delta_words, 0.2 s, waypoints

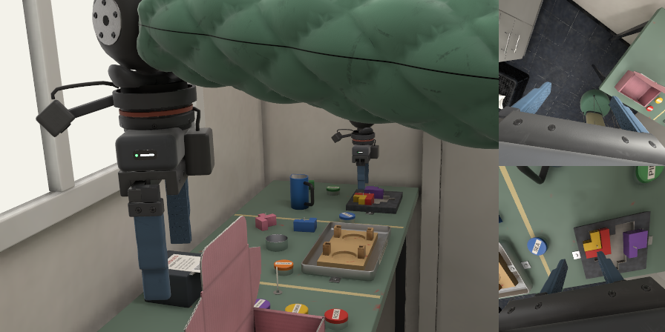R 317 502 1699, 0 100 0, 34 0 94, 56. L -83 206 495, 0 100 0, 4 0 100, 110. Base. Camera 593, -1 25 97, 100 5 0

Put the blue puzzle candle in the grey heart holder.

R left 49 up 4 near 44 ccw 1 L left 1 down 1 away 1 tipaway 0
